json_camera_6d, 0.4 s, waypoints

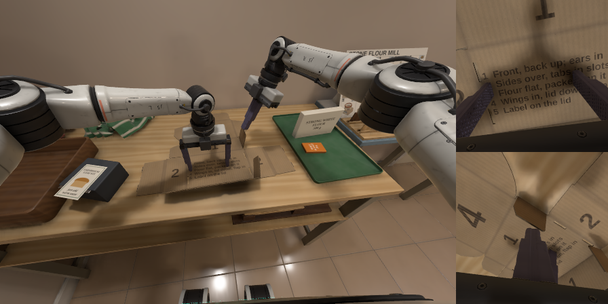R 68 -101 591, -34 70 63, 54 69 -48, 0. L -72 48 573, 0 69 72, 99 -11 10, 127. Base. Head -3 46. Camera 460, 0 -70 -72
{"right": {"position": [0.068, -0.101, 0.591], "rotation": [0.771, -0.181, 0.610, 0.540, 0.693, -0.477], "gripper": 0.000}, "left": {"position": [-0.072, 0.048, 0.573], "rotation": [-0.148, -0.716, 0.682, 0.989, -0.107, 0.103], "gripper": 0.127}, "base": [0.000, 0.000, 0.000], "head": [-0.051, 0.804]}

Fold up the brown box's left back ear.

{"right": {"position": [0.065, -0.092, 0.580], "rotation": [0.684, -0.311, 0.660, 0.666, 0.634, -0.392], "gripper": 0.040}, "left": {"position": [-0.077, 0.033, 0.567], "rotation": [-0.191, -0.703, 0.685, 0.982, -0.136, 0.134], "gripper": 0.087}, "base": [0.000, 0.000, 0.000], "head": [-0.051, 0.804]}
